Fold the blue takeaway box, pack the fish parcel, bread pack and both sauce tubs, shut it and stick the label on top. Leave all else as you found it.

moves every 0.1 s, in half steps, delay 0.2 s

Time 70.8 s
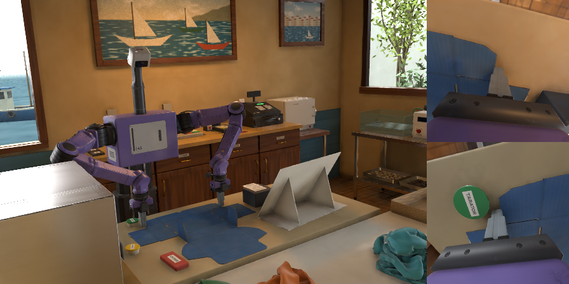C511 R413676668500600499586501552000e346581636 L503673723501600501586499552000e531562777

L476444486e496480514
L466438481
L456440474
L449448469
L443464464
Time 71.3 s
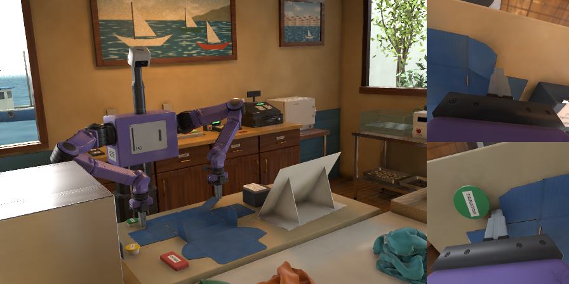C511 R413676668499600499586501552000e346581636 L498661719501600501586499552000e529557779

L440482464e490480436
L435500460e488492422
L430518459e484502407
L432538457e481512397
L436544459e478520402
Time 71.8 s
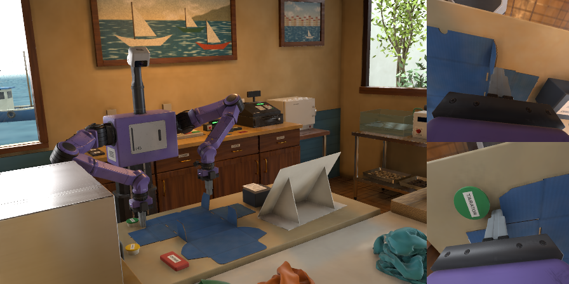C511 R413676668500600500586500552000e347581636 L485659712500600501586499552000e527552765

L445548467e478528415
L454554475e481536428
L468558482e485540443
L480556488e489538458
L489540493e491528473
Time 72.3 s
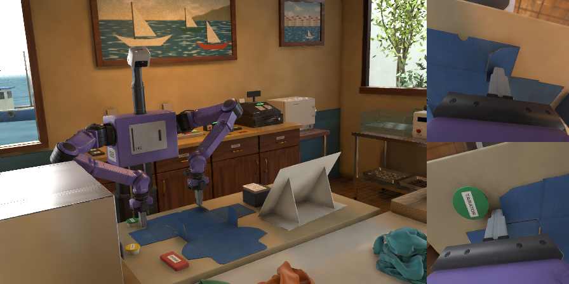C511 R413676668500600500586500552000e346581636 L475670705500600501586499552000e522558747

Le496516488
R505500503
R508498504
R509488505
R511476507
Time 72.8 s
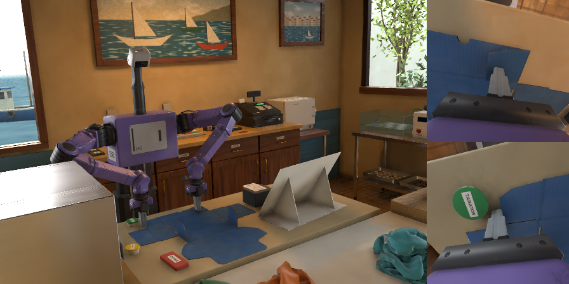C511 R413676668500600500586500552000e347581636 L474673705500600500586500552000e522561744

R513462507
R518452509e500482500
R526444513
R535440521
R547442526 L499506498
